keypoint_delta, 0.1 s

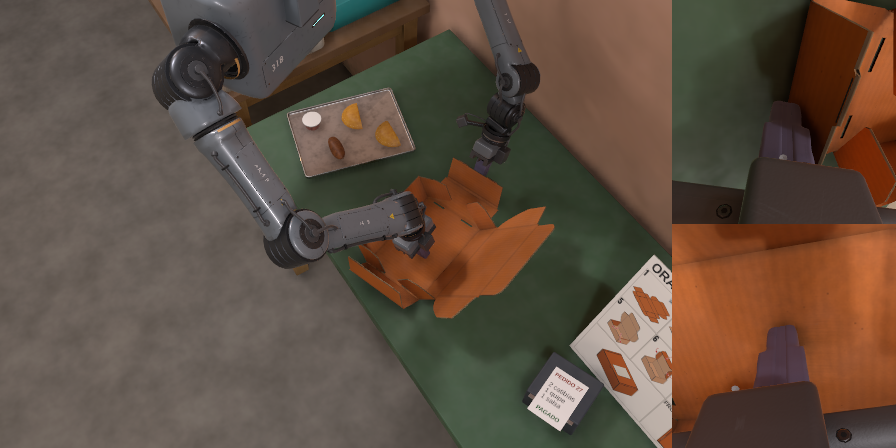R 102 1602 915, 23 97 7, -62 21 -75, 0. L 248 1580 1105, -27 92 -30, -60 -40 -69, 0. Base. Camera 1618, -6 85 53, 100 7 0

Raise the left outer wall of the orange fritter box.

R498507501505500502499502495 L486508486519514523527510531 B500500500
